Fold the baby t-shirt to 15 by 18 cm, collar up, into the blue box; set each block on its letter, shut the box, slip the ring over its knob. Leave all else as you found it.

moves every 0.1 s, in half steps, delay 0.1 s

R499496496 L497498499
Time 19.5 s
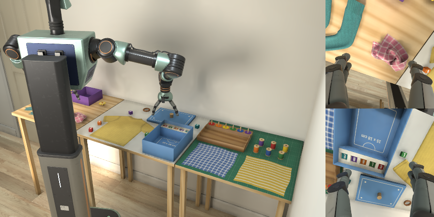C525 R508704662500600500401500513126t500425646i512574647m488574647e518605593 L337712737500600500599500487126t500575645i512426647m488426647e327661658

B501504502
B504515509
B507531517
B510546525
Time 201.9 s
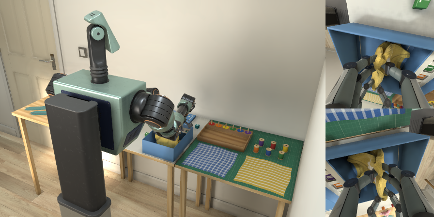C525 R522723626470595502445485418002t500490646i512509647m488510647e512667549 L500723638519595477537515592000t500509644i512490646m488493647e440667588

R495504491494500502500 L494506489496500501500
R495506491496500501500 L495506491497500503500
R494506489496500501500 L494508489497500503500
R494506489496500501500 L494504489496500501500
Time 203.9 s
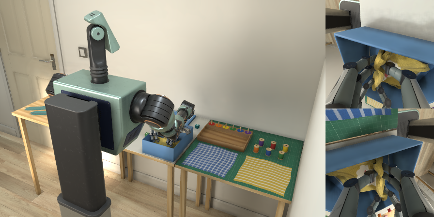C525 R517732618463592489447469421002t500490645i512509647m488510647e513666549 L496732630512592463536531588000t500508644i512489646m488493648e440666589

R494504489497500503500 L494506489497500503500
R494506489496500501500 L494506489497500503500
R495506491496500501500 L496504489496500501500
R494506489496500501500 L494506489496500501500
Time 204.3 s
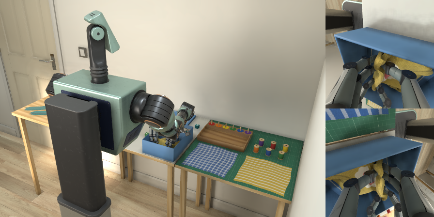C525 R516733616461591487447466422002t500490645i512509647m488510647e514666550 L495733628510591461536534587000t500508644i512489646m488493648e440666589

R496504489496500501500 L494506489
R494506489496500501500 L494506489496500501500
R494506489497500503500 L494506489496500501500
R494506489 L495504491497500503500
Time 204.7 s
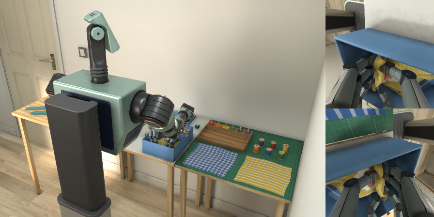C525 R515735615460590484448463423002t500490645i512509647m488510647e514666550 L494735626509590458535536586000t500508644i512489646m488493648e439667589

R496506489496500501500 L494506489497500503500
R494506489496500501500 L494506489496500501500
R495504491496500501500 L494506489
R495504491 L494506489498500501500
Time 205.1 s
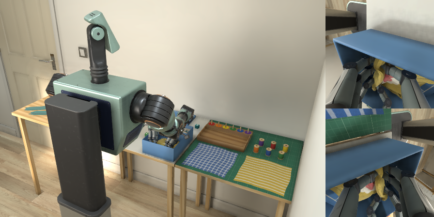C525 R515737613459589482448461424002t500491645i512509647m488510647e514666550 L493737625508590456535539585000t500508644i512489646m488493648e439666590

R495502493498500501500 L497502491498500501500
hold
hold
hold
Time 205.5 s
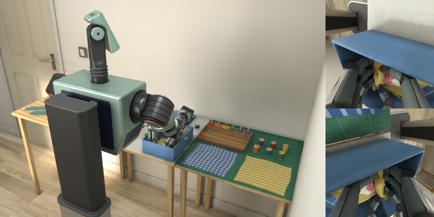C525 R514738613459589481448460424002t500491645i512509647m488510647e514665550 L493738624508589455534540585000t500508644i512489646m488493648e439666590

hold
R499496496
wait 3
Lt500480489
Rt500519490i500485493m500484492 Lt500485492i500513494m500515491
Rt500505496i500497497m500496496 Lt500498498i500503498m500502496
Rt500492500i500507500m500506499 Lt500509501i500494500m500491499
Rt500490500i500509500m500508499 Lt500512502i500492501m500489500
Rt500489501i500509500m500509500 Lt500512502i500492501m500489500
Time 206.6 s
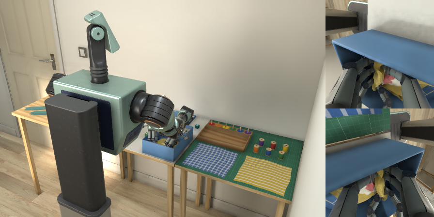C525 R514738613459589481448460424005t500489645i512511646m488512646e514665550 L493738624508589455534540585005t500510644i512488646m488490646e439666590

Rt500494500i500505500m500505500 Lt500508501m500494500
Rt500498500i500502500m500501500 Lt500502500i500499500m500498500
Rm500501500
Rt500504499i500497499m500497499 L497498499t500498500i500502500m500501500
Rt500509497i500494498m500494498 Lt500493498i500506498m500505498
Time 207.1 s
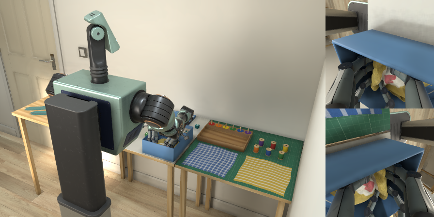C525 R514738613459589481448460424022t500480645i512519646m488519646e514665550 L493738624508589455534540585023t500521645i512481647m488481646e439666590

Rt500512496i500491497m500491497 Lt500489496i500509497m500509497
Rt500508497i500494498m500494498 Lt500492497m500507498
Rt500502500i500497500m500498500 Lt500497500i500503500m500503500
Rt500498501i500500501m500500501 Lt500501501i500500501m500499501
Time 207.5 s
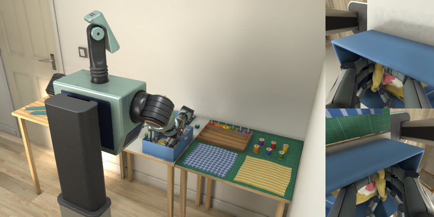C525 R514738613459589481448460424008t500488643i512513645m488513645e514665550 L493738624508589455534540585009t500513643i512487645m488488645e439666590

Rt500497501i500501501m500501501 Lt500502502
Rt500498502i500501501m500501501 Lm500499501
Rt500498502i500501501m500501501 Lt500502501m500499501
Rt500498501i500502501m500501501
Ri500501500 Li500500501
Lm500499500
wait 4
R499492496m500501500 L499492496t500501501i500499500
R499486496502500499500t500497501i500503501m500503501 L499486496t500504501i500497500m500497501
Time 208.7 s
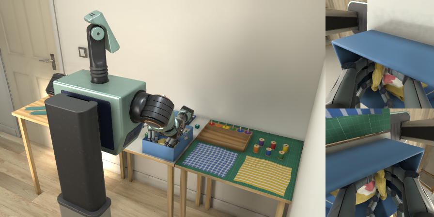C525 R514738613459589481448460424013t500484645i512515646m488515646e514665550 L493738624508589455534540585013t500515645i512486647m488485646e439666590

R499480496t500493501i500507501m500507501 L499480496502500499500t500507501i500493500m500493501
R499476496504500499500t500492500i500508500m500507500 L499474496504500499500t500507500i500492500m500492501
R499468496504500499500t500494500i500506500 L497468497506500498500t500505500m500494500
R498464494506500498500 L495464498506500498500
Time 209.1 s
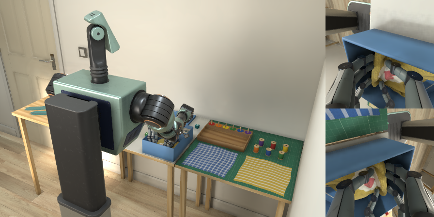C525 R514734613459590483448462424026t500477645i512521646m488521647e513668548 L493734624508590457535538586027t500522646i512479647m488479647e439668588

R500464494507500495500 L495464498505500496500
R500466494507500495500m500501500 L495464498507500495500
R503466497507500495500 L494466500507500495500
R506466500507500495500 L495466504508500497500
